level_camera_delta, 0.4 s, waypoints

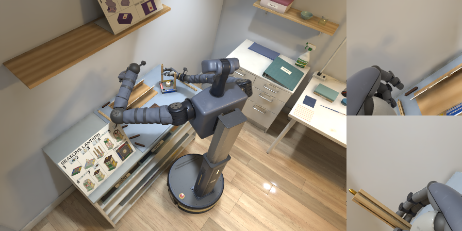R -36 1271 1424, -98 3 -22, -22 -1 98, 11, tips 15 32 125, 23 58 125, 6 58 126, -10 43 56, -22 42 51. L -273 1096 1111, 0 100 0, 79 0 -62, 54, tips 15 1 124, 15 -94 125, 6 -43 75, -10 -40 66, -21 -39 60. Base. Camera 1415, 3 79 61, 100 -4 0

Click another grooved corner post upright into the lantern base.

R499512499500500500489t500512496i499494498m500495498r500499501l500500500 L500500500500499500499t500500500i500499500m500500498r500500500l500500500 B500500501
